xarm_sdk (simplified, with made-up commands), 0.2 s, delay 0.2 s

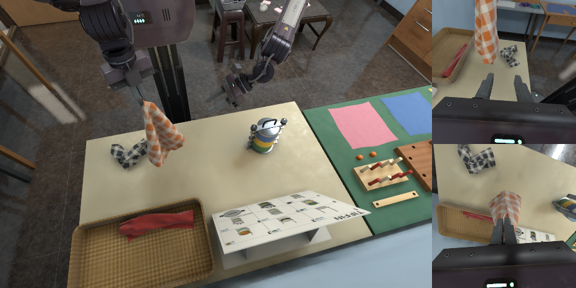R 402 -70 410, 10 6 -99, -37 93 2, 3. L 353 137 281, 3 -87 -50, -100 -4 0, 40. Base. Camera 838 35 844, -49 13 -86, 24 97 1
right.set_servo_cartesian([402.4, -69.5, 409.6, 179.1, 6.8, -158.3])
right.set_gripper_position(21)
left.set_servo_cartesian([352.6, 136.8, 281.2, 179.7, -60.1, -87.4])
left.set_gripper_position(309)
base.move(0.0, 0.0, 0.0)

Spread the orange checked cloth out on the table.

right.set_servo_cartesian([399.9, -71.2, 411.5, 178.7, 5.7, -170.6])
right.set_gripper_position(0)
left.set_servo_cartesian([352.3, 136.9, 281.2, 179.8, -60.0, -87.4])
base.move(-0.2, 0.0, 0.0)
